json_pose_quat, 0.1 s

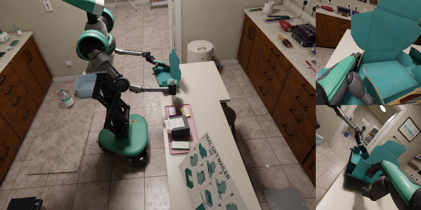R 482 -199 953, 2 43 -90, 4 90 43, 36, tips 15 22 124, 23 73 125, 6 73 124, -10 40 66, -21 39 59. L 438 76 903, 13 -75 -65, -98 -18 2, 96, tips 14 31 111, 20 -129 108, 4 -125 113, -12 -122 111, -27 -116 93. Base. Camera 409 -1493 2007, -2 73 -68, 100 -5 -8
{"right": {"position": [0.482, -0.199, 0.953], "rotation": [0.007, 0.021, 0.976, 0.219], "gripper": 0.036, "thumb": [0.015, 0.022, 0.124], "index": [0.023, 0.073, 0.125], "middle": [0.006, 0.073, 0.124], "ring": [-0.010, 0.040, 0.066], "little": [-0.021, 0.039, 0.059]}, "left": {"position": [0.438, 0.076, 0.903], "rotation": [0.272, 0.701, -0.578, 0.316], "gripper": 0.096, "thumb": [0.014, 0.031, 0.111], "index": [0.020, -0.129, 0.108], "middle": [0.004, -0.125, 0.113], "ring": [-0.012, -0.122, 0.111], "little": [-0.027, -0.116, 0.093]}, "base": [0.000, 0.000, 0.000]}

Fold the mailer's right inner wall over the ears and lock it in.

{"right": {"position": [0.478, -0.173, 0.951], "rotation": [0.007, 0.020, 0.976, 0.216], "gripper": 0.033, "ring": [-0.010, 0.040, 0.065]}, "left": {"position": [0.437, 0.074, 0.897], "rotation": [0.286, 0.701, -0.575, 0.310], "thumb": [0.014, 0.030, 0.112], "index": [0.021, -0.126, 0.110], "ring": [-0.014, -0.121, 0.112], "little": [-0.028, -0.116, 0.094]}}
